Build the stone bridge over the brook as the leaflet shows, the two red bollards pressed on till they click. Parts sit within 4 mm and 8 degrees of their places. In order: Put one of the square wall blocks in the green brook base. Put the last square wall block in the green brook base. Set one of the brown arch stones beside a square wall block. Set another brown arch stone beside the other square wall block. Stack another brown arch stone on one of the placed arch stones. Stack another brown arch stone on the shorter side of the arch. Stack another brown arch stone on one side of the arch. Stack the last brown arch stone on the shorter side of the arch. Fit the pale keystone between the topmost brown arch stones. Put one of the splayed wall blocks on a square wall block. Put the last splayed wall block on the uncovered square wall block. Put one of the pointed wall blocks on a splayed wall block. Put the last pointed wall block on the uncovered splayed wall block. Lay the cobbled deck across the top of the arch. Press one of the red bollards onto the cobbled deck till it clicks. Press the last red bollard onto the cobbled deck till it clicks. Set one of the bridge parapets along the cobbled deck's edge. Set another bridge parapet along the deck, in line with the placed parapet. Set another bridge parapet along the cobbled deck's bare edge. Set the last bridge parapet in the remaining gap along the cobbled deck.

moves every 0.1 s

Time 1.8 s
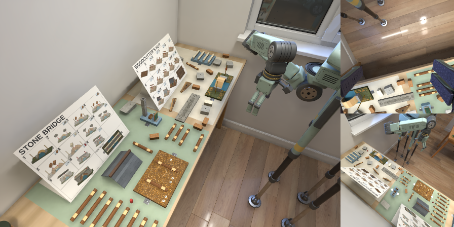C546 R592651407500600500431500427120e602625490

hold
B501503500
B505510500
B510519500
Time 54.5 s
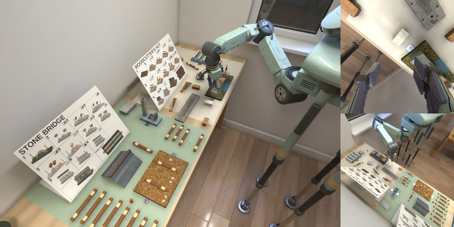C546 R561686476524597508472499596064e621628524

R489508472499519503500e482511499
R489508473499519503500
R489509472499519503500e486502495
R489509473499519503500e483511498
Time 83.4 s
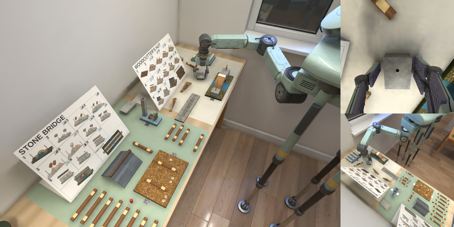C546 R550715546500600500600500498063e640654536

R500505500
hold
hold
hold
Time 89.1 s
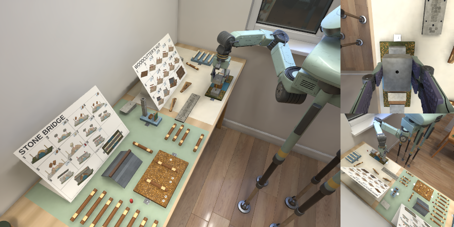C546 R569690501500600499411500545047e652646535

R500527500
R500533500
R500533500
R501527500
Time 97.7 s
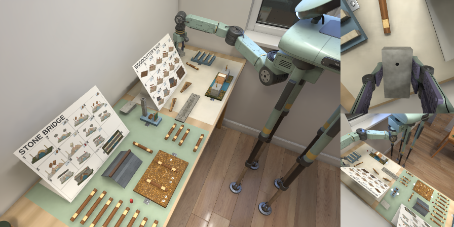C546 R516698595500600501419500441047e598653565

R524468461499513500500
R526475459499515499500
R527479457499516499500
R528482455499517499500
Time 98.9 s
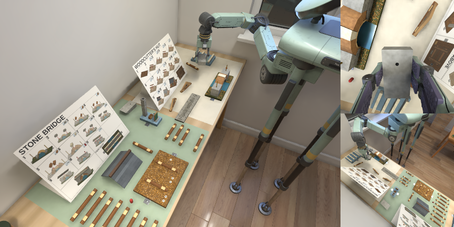C546 R550680539500600501401500511047e632637570

R529498452499518499500
R529499451498517499500
R530501451499516500500e509489496
R530503451499514500500e501502501
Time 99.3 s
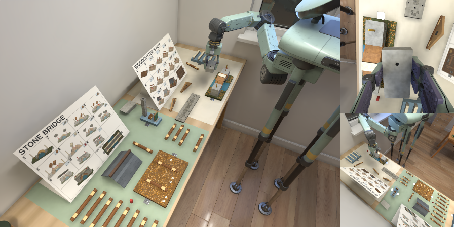C546 R562681520500600501406500534047e637631568

R529504454499512499500e496502501
R523508462498510499500e494503501
R518511470499507500500e489510504
R510509482499504500500e490513505
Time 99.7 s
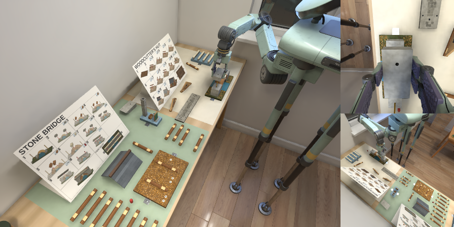C546 R571684505500600500411500545047e635633569

Re495508503
hold
hold
R500504500
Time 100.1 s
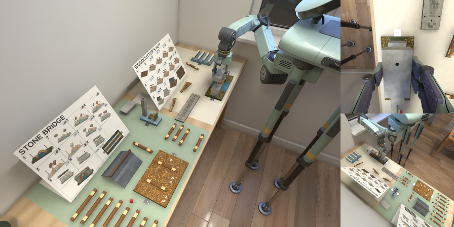C546 R571685505500600499411500546047e633635569

R500508500
R500510500
R500510500
R500515500
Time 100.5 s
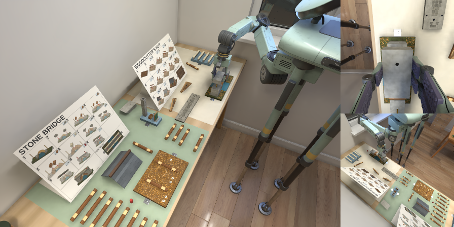C546 R571689505500600500411501545047e633636570

R500521500
R500525500
R500525500
R500515500
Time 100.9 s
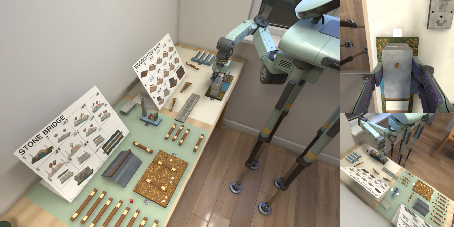C546 R571699505501600499411501546047e632640571

R500505500500499500517
hold
R500501500
hold
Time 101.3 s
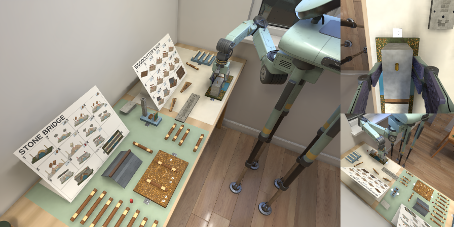C546 R571700505501600499411501545062e632640571

hold
hold
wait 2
R500485500
R498472503
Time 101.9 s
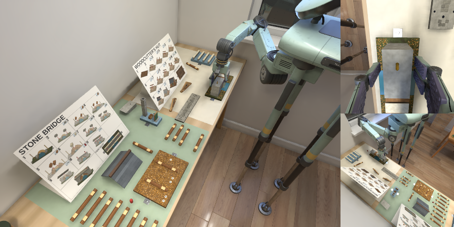C546 R571698504501600499411501545065e632640571

R490466513
R481470525
R475474533
R474478536
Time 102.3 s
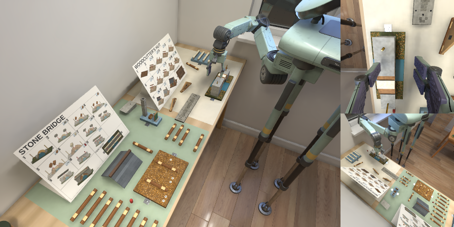C546 R565685513500600499411501545065e634637570

R473480536
R473483537501500501500
R476492532
R480500526
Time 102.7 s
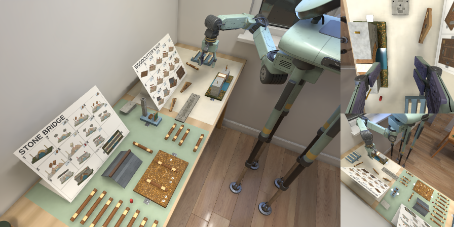C546 R554678528500600499411501545065e631638570

R488503515
hold
hold
hold
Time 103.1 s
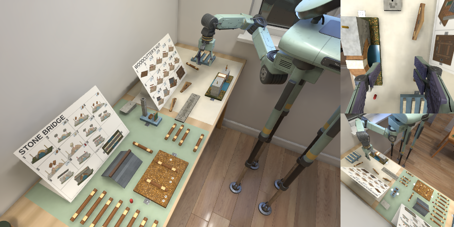C546 R551679532500600499411500545065e630639570

hold
hold
B499501500
B499503500
B498507500
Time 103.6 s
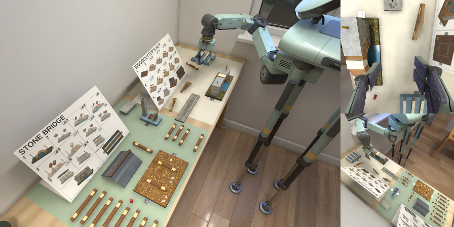C546 R551679531500600500411500545065e630638570

B497511500
B496514500
B495518500
B493521500
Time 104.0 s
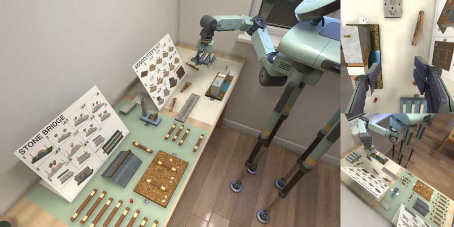C546 R548679526500600500411500545065e627638565

B492525500
B492528500
R500500500 B491531500
B490533500
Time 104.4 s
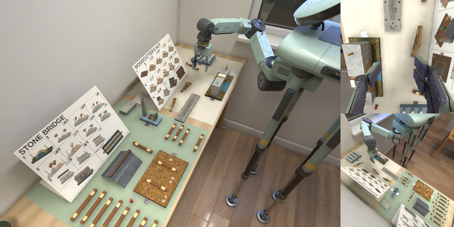C546 R543679516500600500411500545065e622638554

B489536500
B489538500
B488541500
B488542500
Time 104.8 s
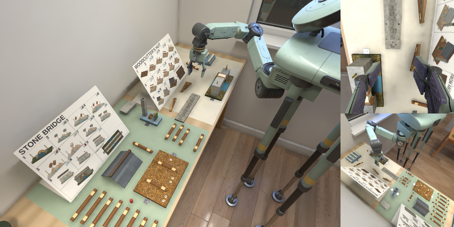C546 R535679501500600500411500545065e615638540

B487543500
B486545500
B486546500
B486547500
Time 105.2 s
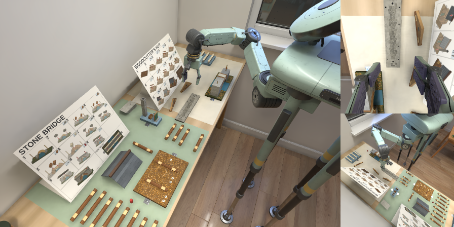C546 R527679484500600500411500545065e606638522

B486546500
B486547500
B486546500
B486546500
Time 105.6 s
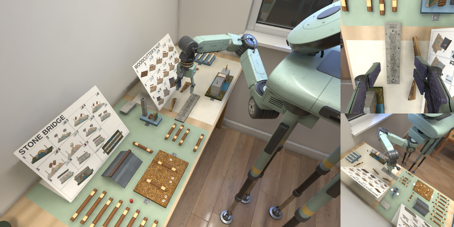C546 R518679466500600500411500545065e597638504

B486546500
B487544500
B488544500
B488542500
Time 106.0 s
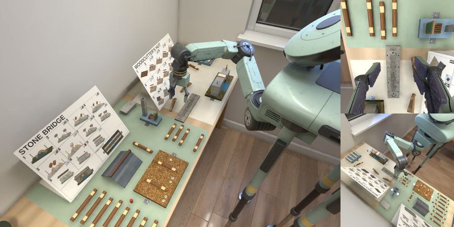C546 R509679448500600500411500545065e588638487

B488539500
B489536500
B490534500
B491532500
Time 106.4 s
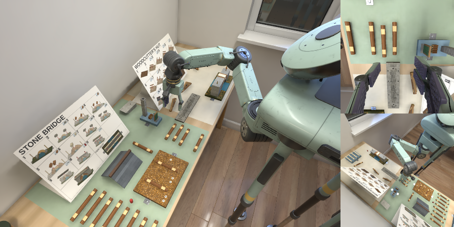C546 R502679434500600500411500545065e581638473

B491530500
B492527500
B493524500
B494520500
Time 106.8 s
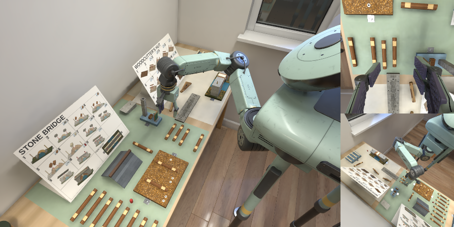C546 R496679423500600500411500545065e575638462

B495516500
B496513500
B497509500
B498506500
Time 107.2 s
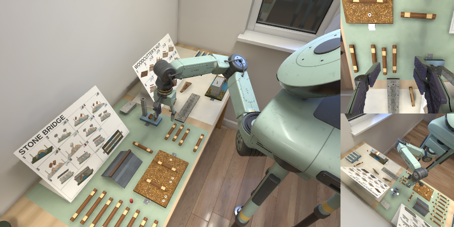C546 R493679418500600500411500545065e573638456

hold
hold
hold
R487494508
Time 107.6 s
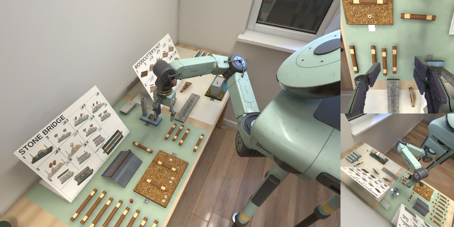C546 R493679417500600500411500545065e572638456

R472490516
R459492522500501500500
R452499523500502500500
R448504525
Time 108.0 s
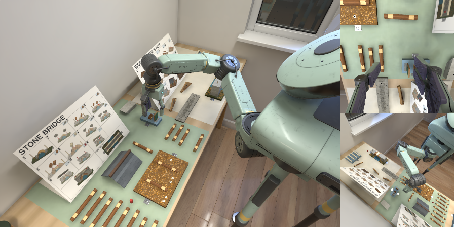C546 R478676425500600499411501546065e561638454

R448507525501501501500
R449510527501502501500
R451512528
R454515531501502501500
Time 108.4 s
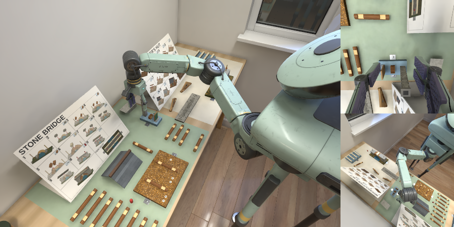C546 R457680436501600499412501548065e544640449

R458518534501502501500
R463521539501502501500
R469523543
R478526546501501501500
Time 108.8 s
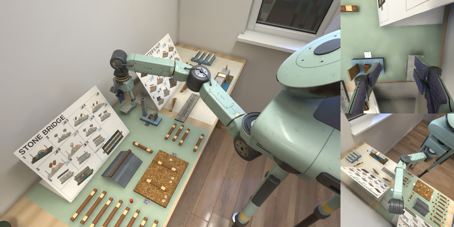C546 R443687449501600499413501550065e529645442

R486529546501501501500
R493530540501501501500
R498529531501501501500
R501518517
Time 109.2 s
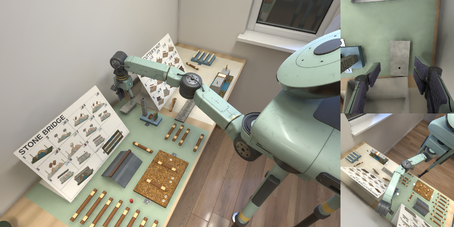C546 R438700468500600499414501551065e522652438

R501508507
hold
hold
R499509500
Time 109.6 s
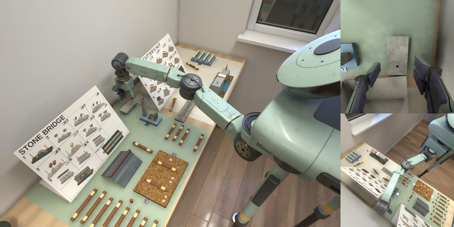C546 R438702469500600499414500551065e522653438

R500517501
R500523500
R500524500
R500522500
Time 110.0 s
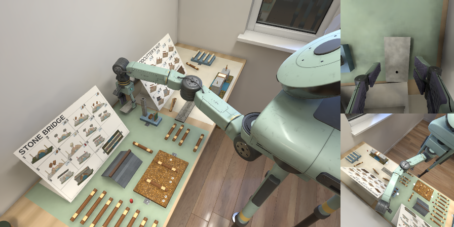C546 R438710470500600500414500551065e523657440

R500518500501500500473
R500511500
R500505500
hold
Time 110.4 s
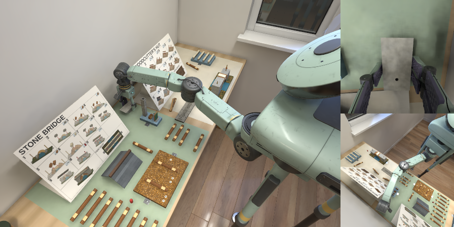C546 R438715470500600500414500551049e524659441

hold
R500483500
R500466500
R500450500
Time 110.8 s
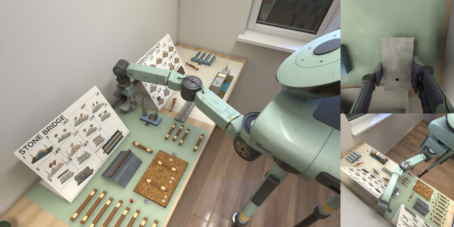C546 R438708470500600500414500551047e524656440

R501447498
R503446491
R507447483
R516451481
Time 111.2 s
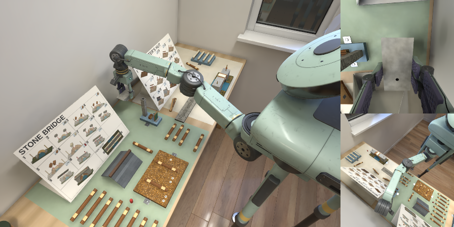C546 R440687466500600501414499551047e523645437

R525454484
R533458490
R540462496499499500500
R544467503
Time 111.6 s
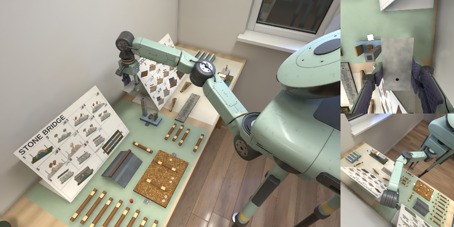C546 R452669461499600501414499551047e537636443

R548472508
R550476512499500499500
R551480516
R550483519499499499500
